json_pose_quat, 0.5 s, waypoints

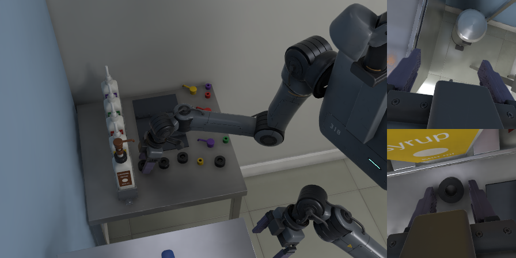R 415 -551 783, 32 -13 -94, -39 -92 0, 54. L 349 -3 976, 47 -15 -87, -30 -96 0, 94. Base. Camera 864 371 2243, -36 -51 -78, -81 58 0
{"right": {"position": [0.415, -0.551, 0.783], "rotation": [0.035, 0.965, -0.196, 0.171], "gripper": 0.054}, "left": {"position": [0.349, -0.003, 0.976], "rotation": [0.038, 0.956, -0.145, 0.254], "gripper": 0.094}, "base": [0.000, 0.000, 0.000]}

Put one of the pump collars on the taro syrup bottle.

{"right": {"position": [0.417, -0.551, 0.779], "rotation": [0.035, 0.965, -0.195, 0.171], "gripper": 0.014}, "left": {"position": [0.350, -0.002, 0.976]}}
